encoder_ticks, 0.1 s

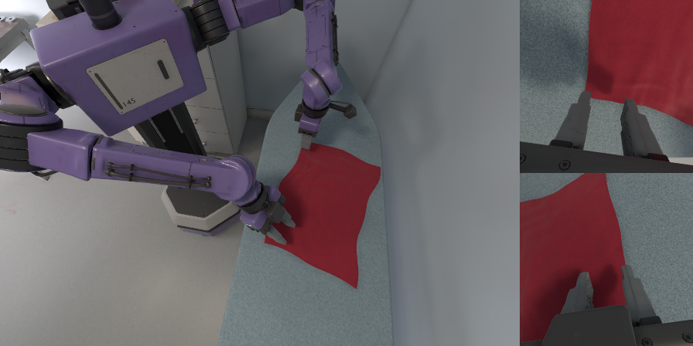R joints 113 -3 53 71 86 45 -141, 637 98 938, 52 25 -82, 43 -90 0, 37. L joints 123 71 54 114 68 99 42, 453 325 933, 0 0 -100, 55 -83 0, 37. Torso joints 716. Camera 745 -19 1512, -42 24 -87, 56 83 -4
3333,2013,2656,2852,3030,2565,444,37,3453,2854,2664,3345,2819,3176,2529,37,716

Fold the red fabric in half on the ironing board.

3312,2005,2645,2842,3018,2548,461,37,3429,2853,2658,3344,2816,3143,2546,37,716
